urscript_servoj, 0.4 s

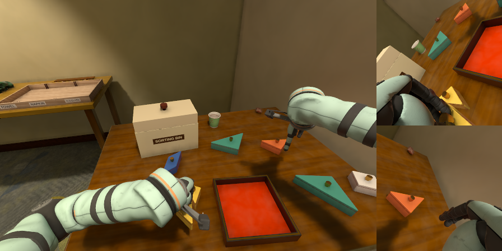R joints 96 52 -77 75 88 -96 111, 681 -233 185, 0 -1 -100, 83 -56 1, 81, tips 13 -10 103, 18 89 104, 3 90 105. L joints 58 38 -45 132 85 -139 123, 439 86 127, 0 0 -100, -100 8 0, 9, tips 13 -25 105, 18 -47 106, 3 -46 105. Torso joints 183. Base. Head 11 23. Camera 189 22 559, 81 17 -56, 18 -98 -3
servoj([1.6780, 0.9059, -1.3432, 1.3014, 1.5370, -1.6763, 1.9290]) # right
rq_move(0) # right
set_thumb([0.013, -0.010, 0.103]) # right
set_index([0.018, 0.089, 0.104]) # right
set_middle([0.003, 0.090, 0.105]) # right
servoj([1.0116, 0.6668, -0.7767, 2.3111, 1.4784, -2.4290, 2.1538]) # left
rq_move(227) # left
set_thumb([0.013, -0.025, 0.105]) # left
set_index([0.018, -0.047, 0.106]) # left
set_middle([0.003, -0.046, 0.105]) # left
set_torso([0.183])
set_base([0.000, 0.000, 0.0000])
set_head([0.1833, 0.4011])

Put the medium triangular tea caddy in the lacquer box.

servoj([1.6782, 0.9021, -1.3434, 1.2960, 1.5368, -1.6760, 1.9268]) # right
servoj([1.0105, 0.6671, -0.7739, 2.3091, 1.4774, -2.4258, 2.1490]) # left
rq_move(255) # left
set_thumb([0.014, -0.033, 0.103]) # left
set_index([0.017, -0.040, 0.104]) # left
set_middle([0.003, -0.043, 0.104]) # left
set_base([0.055, -0.062, 0.0842])
